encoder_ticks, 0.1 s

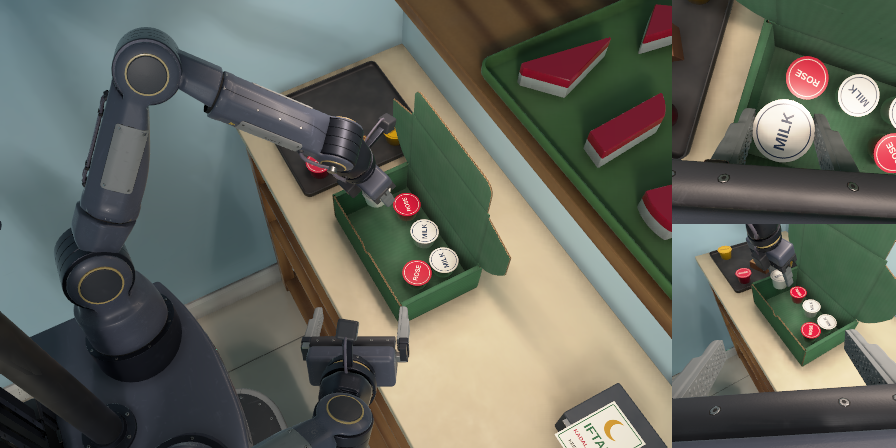R joints -3 -8 -2 129 53 38 75, 389 -97 285, 47 72 -50, 87 -49 10, 110. L joints 3 36 15 96 124 -45 58, 566 191 109, 35 9 -93, 24 -97 -1, 52. Torso joints 522. Base. Camera 230 -465 1194, 18 49 -85, 90 -44 -6
2011,1960,2023,3510,2648,2485,2896,110,2085,2461,2221,3137,3461,1541,2703,52,522,0,0,2048

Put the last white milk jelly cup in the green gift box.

2011,1959,2023,3509,2647,2486,2898,110,2065,2519,2182,3149,3407,1605,2767,50,521,0,0,2048
